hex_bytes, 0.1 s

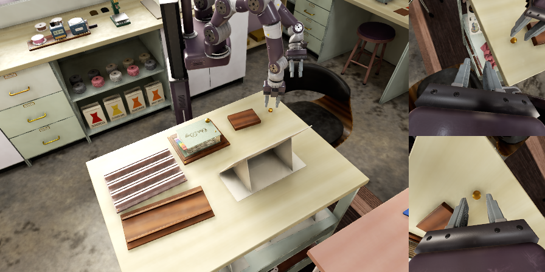R 273 964 1093, -1 100 1, 99 1 -12, 40. L 411 906 1240, -1 74 -67, -100 1 2, 30. Base. Camera 1011, -4 73 68, 100 6 0

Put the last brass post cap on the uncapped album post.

80180581D80080080092C800800800800800800AD6800800800
